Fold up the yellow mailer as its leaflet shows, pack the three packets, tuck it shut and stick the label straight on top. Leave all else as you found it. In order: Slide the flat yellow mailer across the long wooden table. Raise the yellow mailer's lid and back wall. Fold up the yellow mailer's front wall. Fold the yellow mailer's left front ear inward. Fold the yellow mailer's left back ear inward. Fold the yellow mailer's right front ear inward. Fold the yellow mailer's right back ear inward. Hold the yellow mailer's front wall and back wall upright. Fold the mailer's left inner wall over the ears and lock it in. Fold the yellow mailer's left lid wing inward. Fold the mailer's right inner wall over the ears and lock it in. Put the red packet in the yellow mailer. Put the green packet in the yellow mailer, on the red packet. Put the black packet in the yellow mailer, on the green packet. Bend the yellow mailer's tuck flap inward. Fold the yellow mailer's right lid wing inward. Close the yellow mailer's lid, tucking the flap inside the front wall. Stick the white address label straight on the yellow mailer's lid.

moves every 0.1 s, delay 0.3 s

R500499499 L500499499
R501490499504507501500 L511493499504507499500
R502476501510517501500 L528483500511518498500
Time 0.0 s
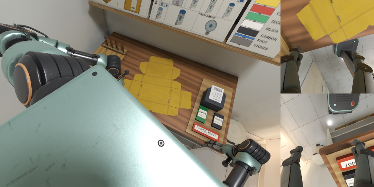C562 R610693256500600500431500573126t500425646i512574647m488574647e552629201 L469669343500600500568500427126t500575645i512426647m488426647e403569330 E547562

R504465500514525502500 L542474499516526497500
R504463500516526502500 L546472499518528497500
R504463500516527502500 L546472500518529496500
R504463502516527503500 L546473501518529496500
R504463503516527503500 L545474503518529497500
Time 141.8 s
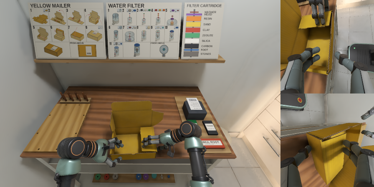C541 R514662328433574505426432498082t500450645i512549647m488549646e553635247 L474651316556578528509527404038t500528645i512473647m488473647e443636226 E500541

L488500502498501494500t500509500i500491500m500491500
L487500502498501494500t500503500i500496500m500496500
L487500502499501494500t500510500i500490500m500490500
Ri500498500 L486500502499501494500t500503500i500496500m500497500
L487501502498501494500t500510500i500490500m500490500
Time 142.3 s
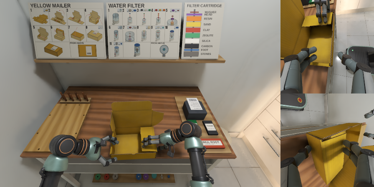C541 R514662328433574505426433498082t500450645i512549647m488549646e553635247 L468650317564573524510524403058t500538645i512463647m488463647e424634228 E500541

L487500502498501495500t500504500i500496500m500496500
Ri500499500 L487500502498501495500t500510500i500490500m500490500
L487500502499501494500t500504500i500496500m500496500
L488501502499501494500t500510500i500490500m500490500
L488501503498501494500t500503500i500497500m500497500
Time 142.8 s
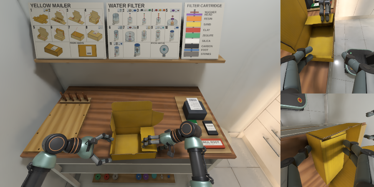C541 R514662328433574505426433498082t500450645i512549647m488549646e553635247 L462651318571568521510520402076t500547646i512454647m488454647e408629230 E500541

L489502504498501494500t500510500i500490500m500490500
L490503504498501495500t500502500i500497500m500497500
L492504504499501494500t500510500i500490499m500490499
L492504505499501494500t500503500i500498499m500497499
L493505506498501494500t500510499i500490499m500490499
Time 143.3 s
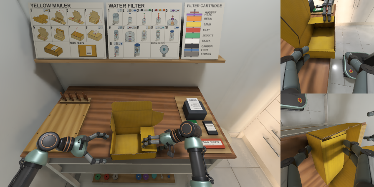C541 R514662328433574505426433498083t500450645i512549647m488549646e553635247 L456651320578560517510516402095t500557646i512445647m488445647e399625232 E500541

L495506506498502494500t500502500i500498500m500498500
L497507507498502493500t500509500i500490500m500491500
L497508508498501493500t500502500i500498500m500499500
L498508508498501494500t500508499i500491499m500491499
L499509508498501494500t500502500i500498500m500498500
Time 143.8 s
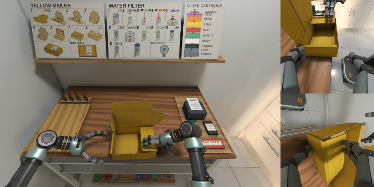C541 R514662328433574505426433498083t500450645i512549647m488549646e553635247 L452654324585551513509511401116t500567646i512434647m488434647e398624236 E500541

L498509509498501493500t500510496i500490496m500490496
L498509509498501493500t500502500i500499500m500498500
L498509509498502494500t500509495i500491495m500491495
L499509508498502494500t500501500i500499500m500499500
L499509509498501493500t500509495i500491495m500492495
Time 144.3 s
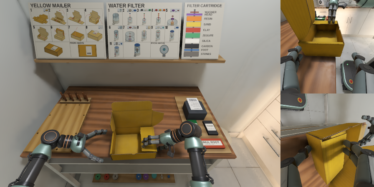C541 R514662328433574505426433498083t500450645i512549647m488549646e553635247 L451658328590542510508507401126t500575645i512426646m488426646e403626243 E500541

L502509508498501493500t500501500i500499500m500499500
L511510507498501495500t500508494i500491494m500491494
L518511505498501497500t500511491i500488491m500488491
L515508503i500489492m500489492
hold
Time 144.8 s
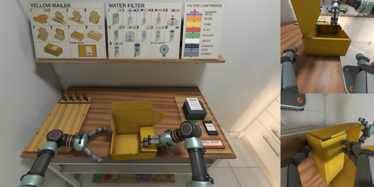C541 R514662327433574505426433498083t500450645i512549647m488549646e553635246 L451664333595530506506502400126t500584641i512417642m488418642e408627252 E500541

hold
hold
hold
hold
L509499499
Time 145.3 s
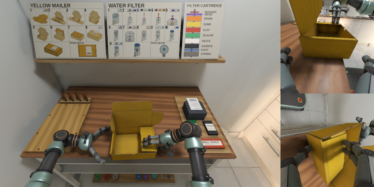C541 R514662327433574505426433498083t500450645i512550647m488549646e553635246 L455667334596528505505500400126t500595632i512406634m488407634e412628256 E500541

L517499500
Ri500497500 L522499500
L520499500
L513499499
hold
